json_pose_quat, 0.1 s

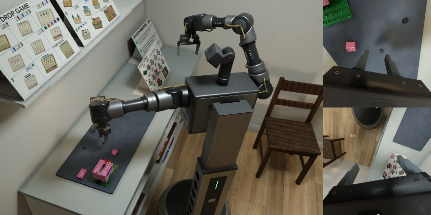R 453 61 1298, 0 0 -100, 0 100 0, 110. L 204 629 882, 0 0 -100, 86 52 0, 46. Base. Camera -1102 649 2266, 73 -21 -66, -22 -97 6
{"right": {"position": [0.453, 0.061, 1.298], "rotation": [0.000, 0.000, 1.000, -0.001], "gripper": 0.110}, "left": {"position": [0.204, 0.629, 0.882], "rotation": [0.001, -0.491, -0.871, 0.002], "gripper": 0.046}, "base": [0.000, 0.000, 0.000]}

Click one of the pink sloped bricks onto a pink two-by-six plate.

{"left": {"position": [0.257, 0.619, 0.872], "rotation": [0.001, -0.537, -0.843, 0.002]}}
